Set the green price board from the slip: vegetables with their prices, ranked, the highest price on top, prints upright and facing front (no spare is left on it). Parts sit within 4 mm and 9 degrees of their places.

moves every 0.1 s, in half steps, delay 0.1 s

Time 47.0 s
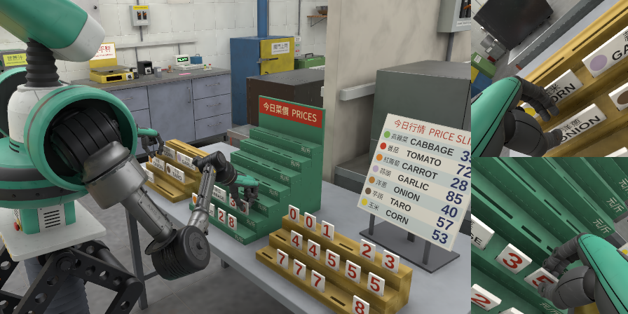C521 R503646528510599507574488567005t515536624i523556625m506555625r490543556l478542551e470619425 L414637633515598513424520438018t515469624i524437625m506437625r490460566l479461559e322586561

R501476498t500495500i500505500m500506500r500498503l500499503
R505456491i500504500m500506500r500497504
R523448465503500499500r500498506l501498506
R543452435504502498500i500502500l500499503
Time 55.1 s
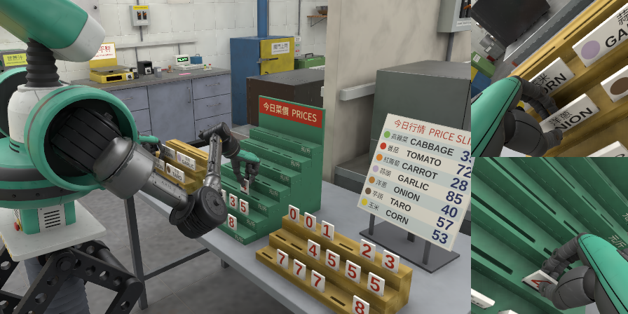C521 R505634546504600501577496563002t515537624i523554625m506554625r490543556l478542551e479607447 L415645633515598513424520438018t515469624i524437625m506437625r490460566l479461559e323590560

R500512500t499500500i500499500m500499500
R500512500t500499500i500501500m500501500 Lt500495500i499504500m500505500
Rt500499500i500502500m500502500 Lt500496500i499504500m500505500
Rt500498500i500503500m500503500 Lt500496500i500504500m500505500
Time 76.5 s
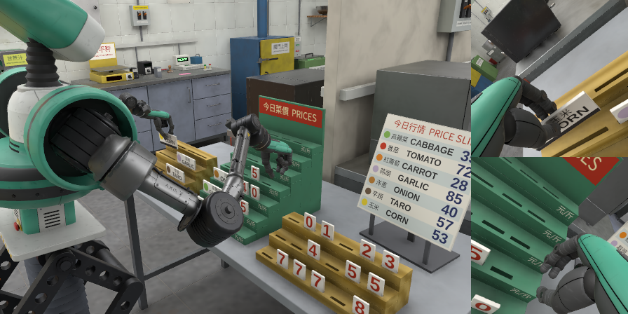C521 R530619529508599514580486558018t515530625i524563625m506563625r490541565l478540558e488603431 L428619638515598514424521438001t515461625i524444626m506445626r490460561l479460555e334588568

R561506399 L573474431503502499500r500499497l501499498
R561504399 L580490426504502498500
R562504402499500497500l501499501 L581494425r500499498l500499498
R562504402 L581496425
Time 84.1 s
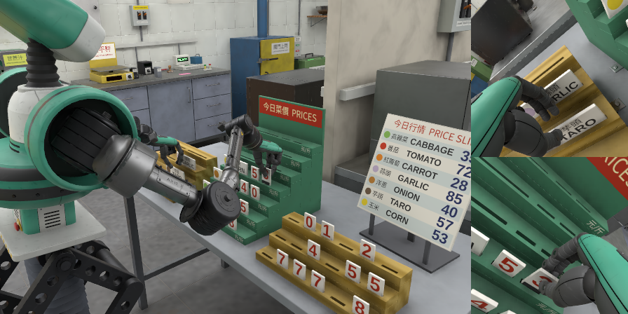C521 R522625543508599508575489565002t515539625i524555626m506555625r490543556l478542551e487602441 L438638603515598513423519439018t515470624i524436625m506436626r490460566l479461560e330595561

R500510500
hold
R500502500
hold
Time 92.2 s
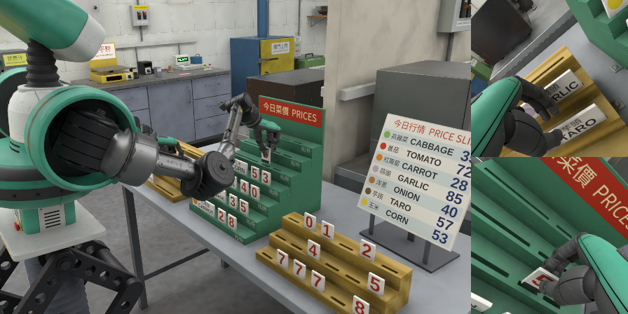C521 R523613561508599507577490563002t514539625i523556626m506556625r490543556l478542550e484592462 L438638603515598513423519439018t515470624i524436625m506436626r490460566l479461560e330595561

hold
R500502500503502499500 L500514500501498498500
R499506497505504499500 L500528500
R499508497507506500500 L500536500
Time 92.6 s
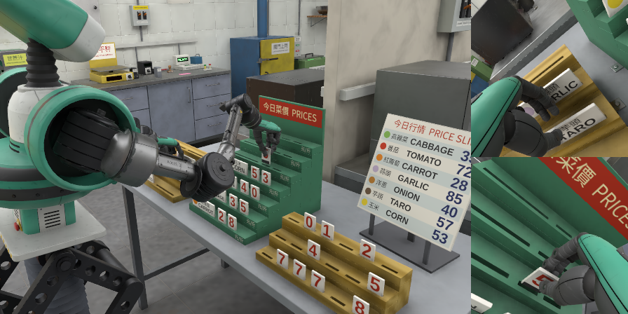C521 R523614561508599508578488562002t514539625i523556626m506556625r490543556l478542550e483592461 L438640603515598513424520438018t515470624i524436625m506436626r490460566l479461560e330595561

R501508498505506499500 L500532500
R500508500 L500520500
R498510499
R500510500
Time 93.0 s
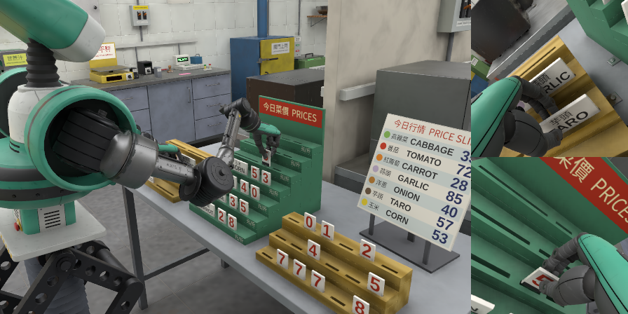C521 R523616561509599511580486559002t514539625i523556626m506556625r490543556l478542550e483594460 L438645603515598513424520438018t515470624i524436625m506436626r490460566l479461560e330598559

R500510500
R500506500
R500502500502500501500
hold
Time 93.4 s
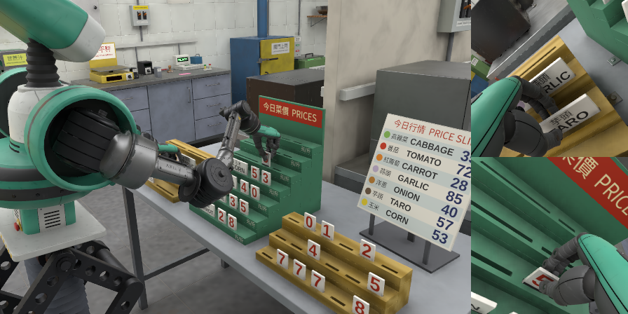C521 R523617561509599511579486559002t514539625i523555626m506556625r490543556l478542550e483595460 L438645603515598513424520438018t515470624i524436625m506436626r490460566l479461560e330598559

hold
R500506500t501510496i500496498m500496498 Lt500498500i500503500m500504499
R500512500t500503499i500499499m500499499 Lt500496500i500505500m500506499
R498512499t500499500i500501500m500501500 Lt500496500i500506500m500506500
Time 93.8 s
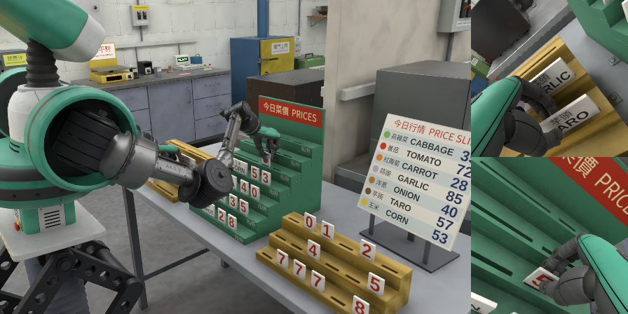C521 R523618561509599512580486559002t514539625i524556625m506556625r490543556l478542550e482595460 L438645603515598513424520438016t515469624i524438626m506438625r490460566l479461560e330598559

Rt500499500i499501500m500501500 Lt500496500i500506500m500505500
R501502498t500498500i499502500m500502500 Lt500496500i500506500m500505500
R503496499t500498500i500503500m500503500 Lt500496500i500506500m500505500
R500480500t500494500i500505500m500506500r500499502l500499501 Lt500498500i499505500m500505500
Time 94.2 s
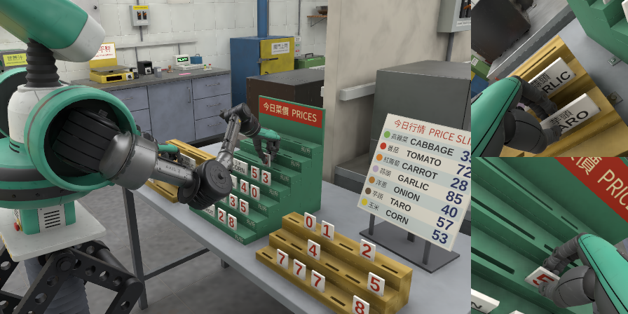C521 R523619560509599512580486559006t514537625i523558625m506558625r490543556l478542550e482596459 L438645603515598513424520438004t515464624i524445626m506445626r490460566l479461560e330598559

R499460495t501493500i500505500m500506500r500497503l501497503 L500498500t500497499i499502499m500501499
R499444474i500504500m500503500r500498506l500499504 L498482499t501492497i498503498m500502498r500500498l500500498
R502444448t501498499r500499504l500499503e528494461 L498460499t501487495i499504497m500503497r500500497l501500497e495476513
R504474421499498497500l501500505e530512432 L501432498t501488496m500504497r500500497
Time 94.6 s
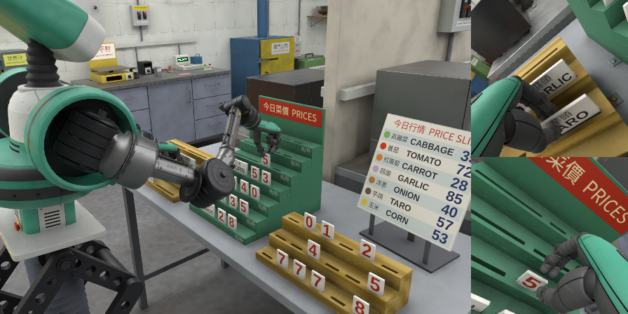C521 R523611557509599512580486559019t515530625i523563625m506564625r490540560l478540554e484595459 L438643604515598513424520438002t515463624i524446626m506446625r490460565l478461559e330598559

R505510404r500501504e522530411 L504412498i499507498m500505498r500500497l501499497
R505538396r500500504l501500504 L505398496t501490497r500500497
R504542398500500500500r500500503l500500502 L514388496m499506498r500500497l500500498
R504546398501498498500r500500502 L539402488501500498500i498506498r500500497l500500498
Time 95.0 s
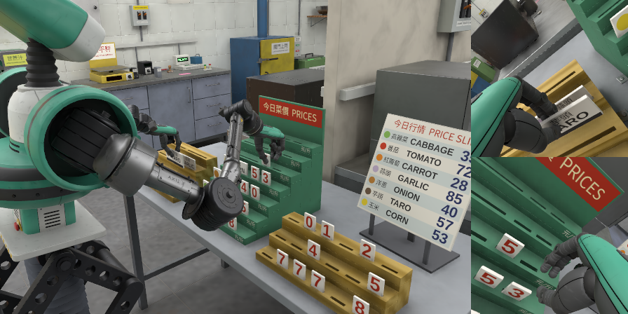C521 R524613538511599512579484559019t515530624i523564625m506564625r490540565l479539559e488600442 L439624603515598514424521438002t515463624i524447626m507446625r490460561l479460555e329591564

R504544398 L568420479504502498500
R506544399498498499500 L592448470r500499497l500499498
R506544399498500499500 L605468466504502500500
R506544399 L612482463
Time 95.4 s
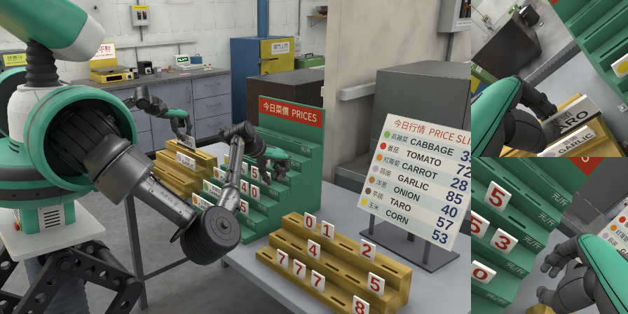C521 R525622517512598513578483560019t515530624i523564625m506564625r490540566l479539559e487605419 L454610599516598515424522439001t515463624i524447626m506447625r490459558l479459553e343594568

R506542399501500498500e481480385 L612484463m500504498r499499499l500499499
R503542400501498498500 L612484463501500503500
R504542398 L612486463500502504500
R506544399498500499500 L612486463499502506500i499505498r500499499l500500499
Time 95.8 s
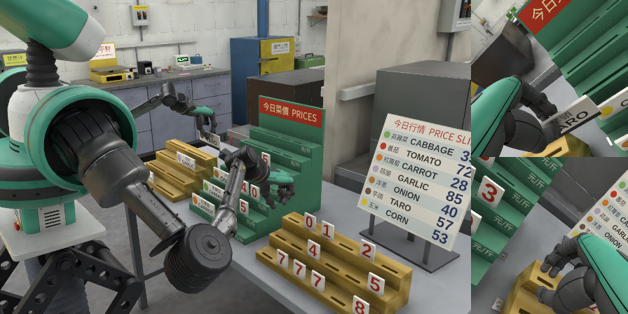C521 R526631497513598513577481561019t515530624i523564625m506564625r490540566l479539559e483602396 L477607592514598516423521440002t515463624i524447626m506447625r490458556l478458552e369598567

R505544401499500497500 L611490465498502508500
R503546407 L609498468497500510500
R503548416501498498500 L600512471494500510500
R502550441 L569530480496500507500
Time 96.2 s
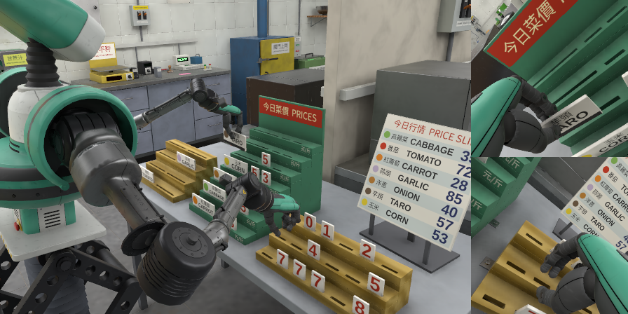C521 R528640477514598514577480561019t515530624i523564625m506564625r490540566l479539559e477590376 L500605585508599513421514440002t515463624i524447626m506446625r490457556l478458551e394593562

R500544468 L536542491
R498526487 L511534502
L501516503498500499500
hold
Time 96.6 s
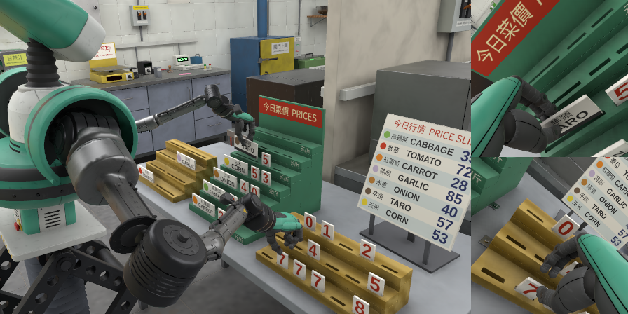C521 R528647471515598514577480561019t515530624i523564625m506564625r490540566l479539559e474586370 L507612583505599512421512440002t515463624i524447626m506446625r490457556l478458551e403591557

hold
hold
hold
R500500500
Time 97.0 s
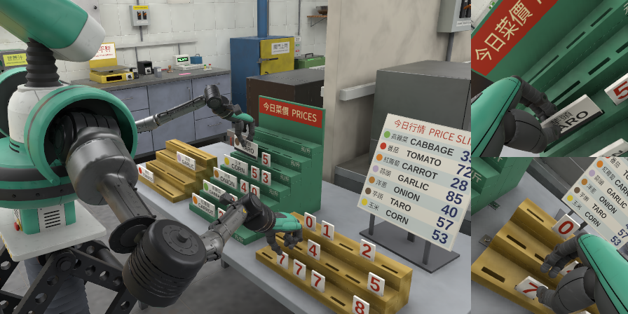C521 R528647470515598514577480561019t515530624i523564625m506564625r490540566l479539559e474586370 L507612583505599512421511440002t515463624i524447626m506446625r490457556l478458551e403591557

hold
hold
hold
hold
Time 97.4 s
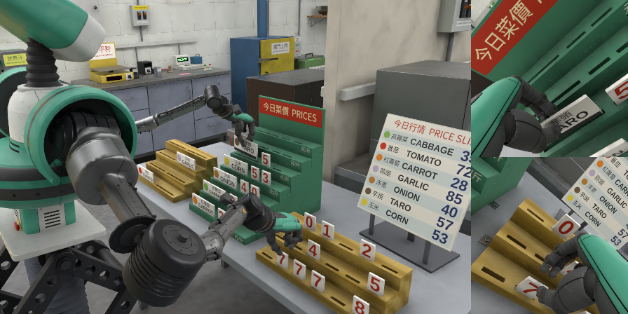C521 R528647470515598514577480561019t515530624i523564625m506564625r490540566l479539559e474586370 L507612583505599512421511440002t515463624i524447626m506446625r490457556l478458551e403591557

hold
hold
hold
R500514500497500501500 L500504500503496499500
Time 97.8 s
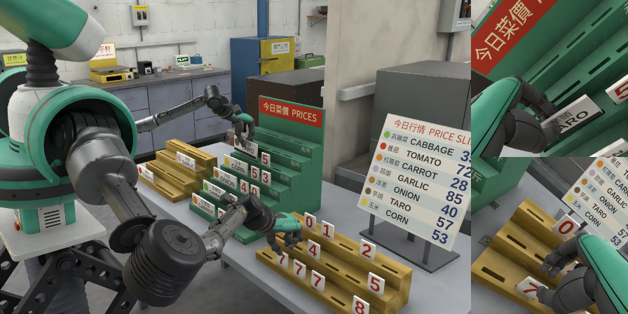C521 R528647470515598514577480561019t515530624i523564625m506564625r490540566l479539559e474586370 L507612583505599511421511440002t515463624i524447626m506446625r490457556l478458551e403591557

R500528500 L502510501504494500500
R500536500 L503514499503494499500
R500534500 L502512501
R500520500 L501512498
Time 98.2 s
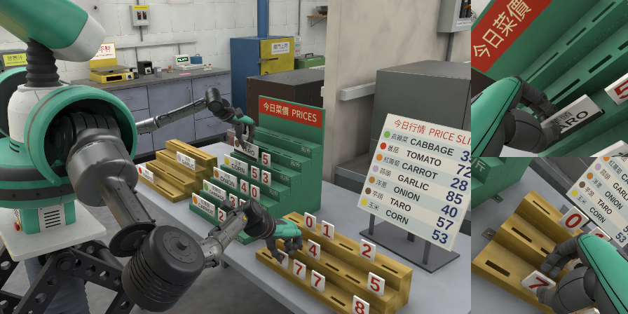C521 R528653470514598512577481561019t515530624i523564625m506564625r490540566l479539559e473589372 L507614583505599514423513438002t515463624i524447626m506446625r490457556l478458551e403592557

L502510497
L500510500495500497500
L495508504492500493500
L494506506494500494500
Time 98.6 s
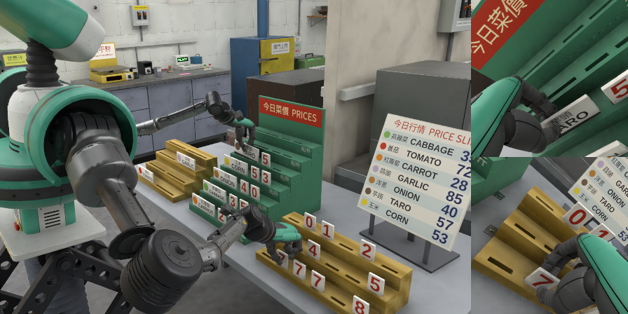C521 R528655470514598513577481561019t515530624i523564625m506564625r490540566l479539559e473591372 L507616583507599511423512437002t515463624i524447626m506446625r490457556l478458551e403593556

hold
hold
hold
Rt500504500i500495500m500495500 L500504500t500494499i499503499m500502499
L500510500t501500500i500501500m500501500
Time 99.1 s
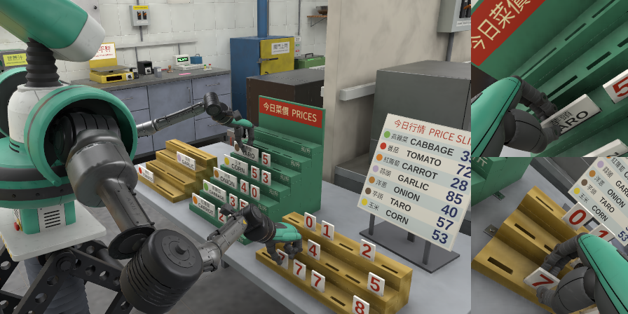C521 R528655470514598513577481561019t515530624i523564625m506564625r490540566l479539559e473591372 L507617583509599510423513437002t515463624i524447626m506446625r490457556l478458551e401594556

Ri500495500m500495500 Lt500501500i500499500m500499500
Rt500503500i500495500m500495500 L500504500t500501500i500498500m500498500
Rt500503500i500495500m500495500 Lt500502500i500497500m500497500
R500500500i500494500m500495500 L500498500t500503500i500497500m500497500
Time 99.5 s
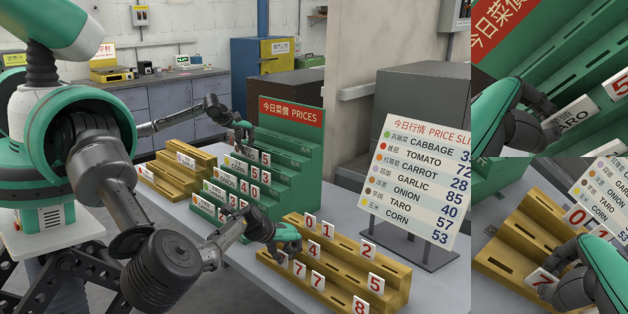C521 R528655470514598513577481561008t515534624i523558626m506558625r490540566l479539559e473591372 L507618583509599510423513437005t515465625i524445626m506445625r490457556l478458551e401594556

Rt500503501i500494500m500495500 L498478499t500506500i500492500m500493500r500500503l500501503
R500496500t500503499i500498499m500499499 L495456501497500501500t500504500r500501503e502480513
R498480499t501508497i499498498m500498498r500500498l500500498 L471440513496500502500t500501500r500502507l501502506
R499460502t501512495i499496497m500497497r500500497 L444442525497500505500m500498500r500500504l501501503
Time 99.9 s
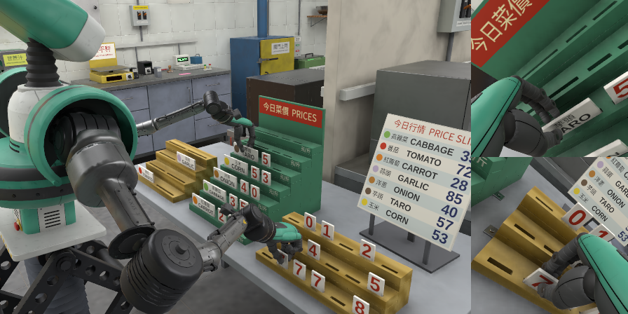C521 R528654470514598513577481561003t515535625i524553627m506554626r490540566l479539559e473591372 L507615583508599509423512437017t515470625i524438626m506439625r490458558l478459553e402593557

R500436512r500500497l501500497e522464494 L419472536494500506500r500501503l500499503
R501420526501500498500t501511497i499494498m499494498r500500497e527470504 L403506543493500508500r500500502l500500502
R503418555i498493498r500500497l501501498 L397530546493500508500
R502426580504500498500r500500497l501501498 L395534545494500506500r500500502
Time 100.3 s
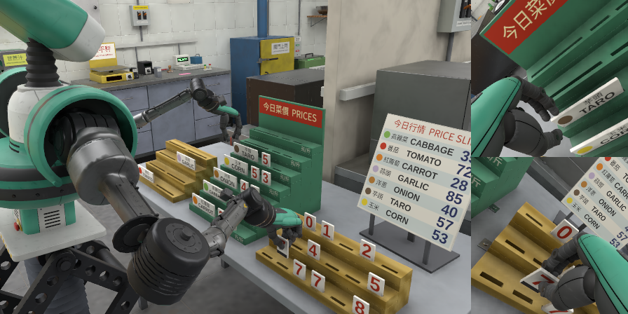C521 R528643473515598513577480561002t515537624i524554626m507554625r490540563l479539556e476585372 L492608589505600506423507437018t515470625i524437626m506437625r490459563l478460557e391593564

R505436598 L398538544495500504500r500500502l501500501
R504446604502500497500r500501497l500500498 L398536544497502505500
R504448609 L398536544
R504448609t502512496r500501497l500500498 L396536543499500502500r500501501l500501501
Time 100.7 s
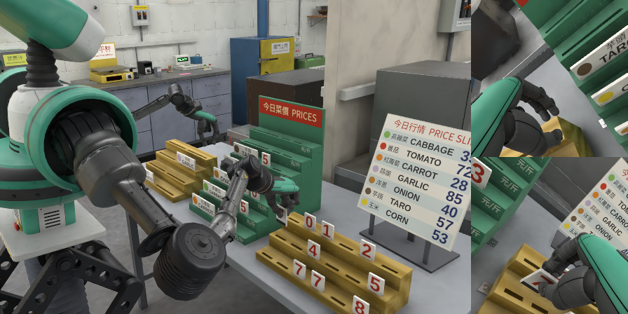C521 R529630491516598514576478561002t515537624i523553626m506553625r490541559l479540554e482597387 L470616598502600503423503437018t515470625i524437626m506437625r490459565l479460559e372598567

R506448608502500501500 L396536543e390490503
R506448608499500502500 L396534543501500498500
R506446608498500503500t501512496r499501499l500501499 L396534543502500497500
R505448607498500503500 L395538541503500495500
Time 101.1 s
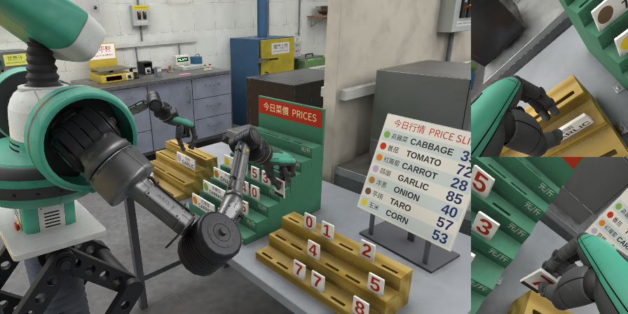C521 R530619514516598514576479561002t515537624i523553626m506553625r490541557l479540552e488603412 L449623607502600503422504437018t515469625i524437626m506437625r490460566l478461560e349596568

R505448607497500505500 L395536541504500493500
R505452607496500507500 L395536541507500492500
R507468604494500506500 L398534540508500491500e411456469
R506490596494500506500 L402536538508500491500e428486456
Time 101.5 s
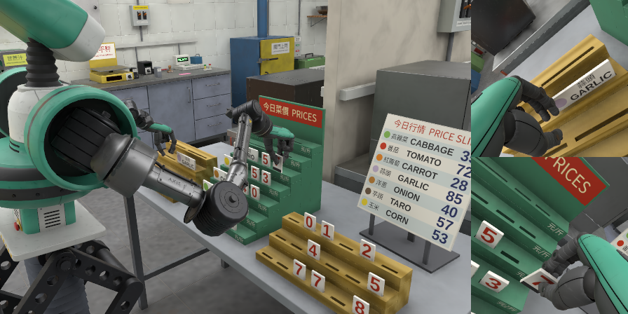C521 R531609536512599511577484562002t515537624i523553626m506553625r490542556l478541551e491598438 L427630616507600507423510437018t515469625i524437626m506437625r490460566l478461560e327587564

R506520566 L407546536505500491500e444510449
R505540531 L414556533507500492500
R505538507502502501500 L439558522
L466554510503498499500
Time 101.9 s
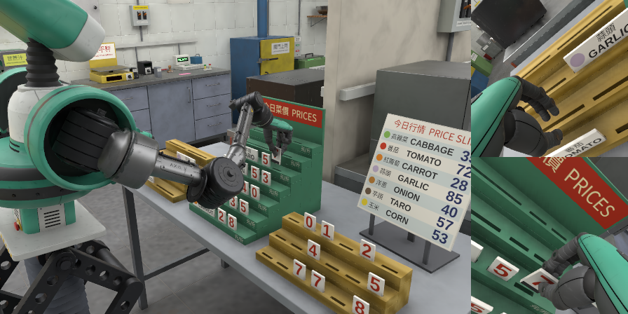C521 R531611550509599507577488562002t515537624i523553626m506553625r490542556l478541551e489593453 L409639623514598512423518439018t515469625i524437626m506437625r490460566l478461560e314586555

L488534505
L497516501500500500500
hold
hold
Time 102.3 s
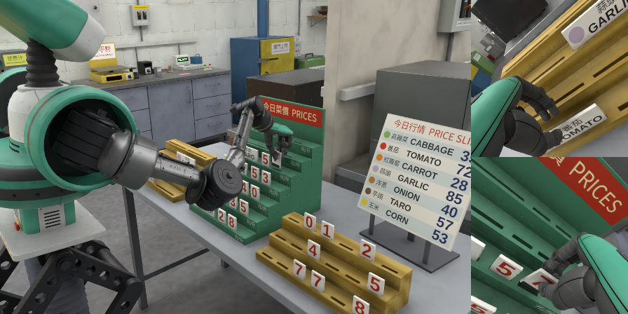C521 R532613551508599508578488562002t515537624i523553626m506553625r490542556l478541551e488593453 L404647625515598513424520438018t515469625i524437626m506437625r490460566l478461560e313588552

hold
hold
hold
hold
